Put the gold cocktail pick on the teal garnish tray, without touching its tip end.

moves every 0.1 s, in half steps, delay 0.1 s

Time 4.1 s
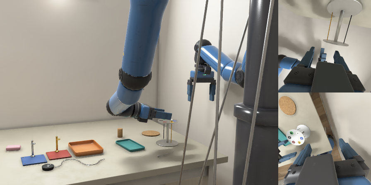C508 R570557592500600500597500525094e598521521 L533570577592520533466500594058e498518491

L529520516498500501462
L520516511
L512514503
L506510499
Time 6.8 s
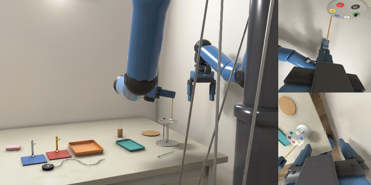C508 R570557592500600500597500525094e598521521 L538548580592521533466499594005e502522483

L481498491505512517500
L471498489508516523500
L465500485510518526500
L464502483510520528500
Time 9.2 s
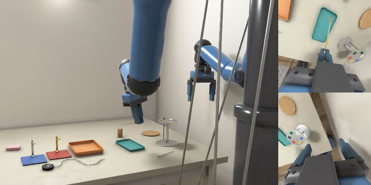C508 R570557592500600500597500525094e598521521 L501580563514599505573486567005e506523480

L490560498510520528500
L495556498510518526500
L497542497508512518500
L497526499505508511500
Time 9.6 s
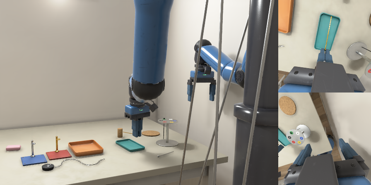C508 R570557592500600500597500525094e598521521 L499592562495599511583498556005e508525476

L500512500
hold
hold
L498510501
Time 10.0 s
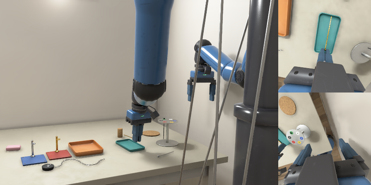C508 R570557592500600500597500525094e598521521 L499595562492599512584500553005e508525476

L495522502
L495528502500502500500
L497528503
L500522500
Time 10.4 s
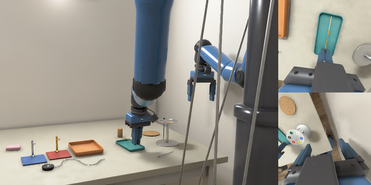C508 R570557592500600500597500525094e598521521 L498600562492599512585500553005e508524478

L500516500502500499515
hold
hold
hold
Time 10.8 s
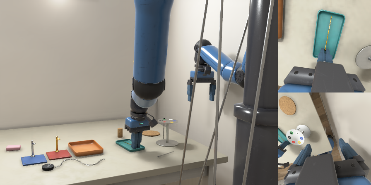C508 R570557592500600500597500525094e598521521 L498603563493599513585500553005e508524478

L501500497
hold
hold
hold
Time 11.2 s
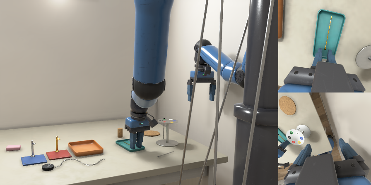C508 R570557592500600500597500525094e598521521 L498603563493599513585499553020e508524478

L500490500
L500476500500500500540
L500456500
L500438500
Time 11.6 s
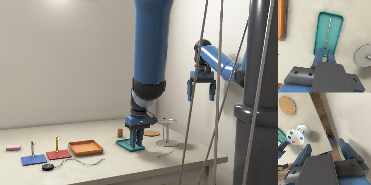C508 R570557592500600500597500525094e598521521 L498597563493599513585499553020e508525476

L500424500
L500418500
L500422500498500501500
L500432500
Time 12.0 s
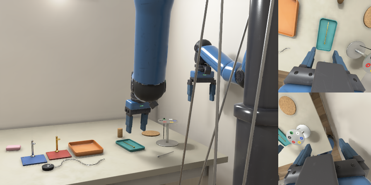C508 R570557592500600500597500525094e598521521 L498582563493599513585499553060e508525475

L500450500
L500470500
L500488500
L500496500
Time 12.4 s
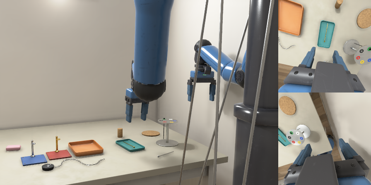C508 R570557592500600500597500525094e598521521 L498573563492599513585500553060e508525476

hold
hold
hold
hold
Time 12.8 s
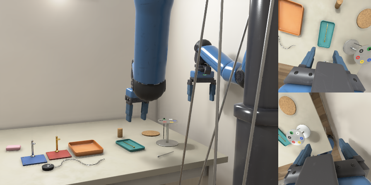C508 R570557592500600500597500525094e598521521 L498573563492599512585500553060e508525476

hold
hold
hold
hold
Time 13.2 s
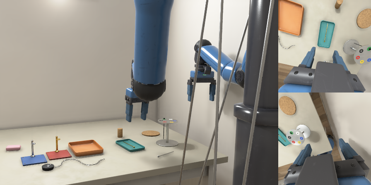C508 R570557592500600500597500525094e598521521 L498573563492599512585500553060e508525476

done
